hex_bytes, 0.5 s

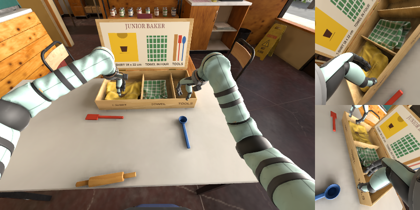R 123 391 405, 3 100 -9, -62 9 78, 32, tips 13 17 105, 18 62 105, 4 62 105. L -180 397 441, -7 98 -20, -9 -21 -97, 30, tips 13 -18 104, 17 -60 105, 4 -60 105. Base. Head 0 36. Camera 1282, 0 75 66, 100 0 0

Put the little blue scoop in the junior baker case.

93F6458BD7016E144099F80080080080080080080080080072B9248EA8CC7A07BBA1E800800800800800800800800800800800800800800
